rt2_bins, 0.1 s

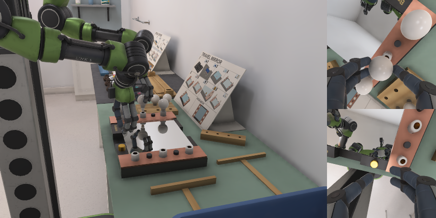R 195 -123 132, 0 0 -100, 34 -94 0, 31, tips 0 -24 145, 12 23 146, -12 23 146. L 310 144 122, 13 -23 -96, -48 84 -26, 38, tips 0 28 145, 12 -27 147, -12 -27 146. Base. Camera 90 -908 505, 27 89 -37, 96 -28 3

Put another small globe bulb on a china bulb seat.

0 128 128 128 128 128 128 193 128 128 128 128 128 128 128 128 128 128 128 127 127 129 128 209 128 128 128 128 128 128 128 128 128 128 128 128
